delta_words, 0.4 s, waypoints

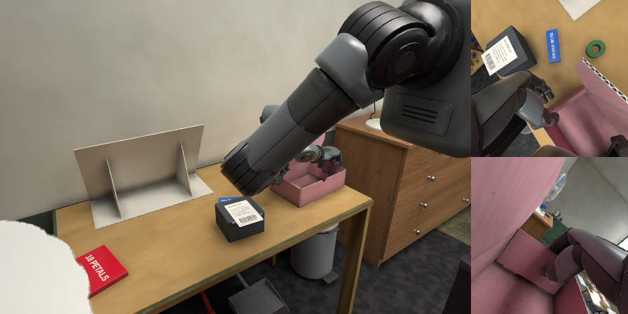R 354 521 1018, 37 90 24, 75 -44 49, 15, tips 17 30 123, 25 61 124, 6 61 124, -13 42 59. L 142 469 884, 55 75 37, 62 -67 41, 31, tips 17 -23 123, 26 -70 124, 6 -70 124, -13 -40 66. Base. Camera 592, -1 41 91, 100 3 0

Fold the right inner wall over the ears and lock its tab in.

R right 2 up 1 tipnear 2 tipleft 3 close 15t503529489i499486495m500486493r500500499 L right 0 tipaway 0 close 1t500500500i500499500m500499500r500500499 B500500500
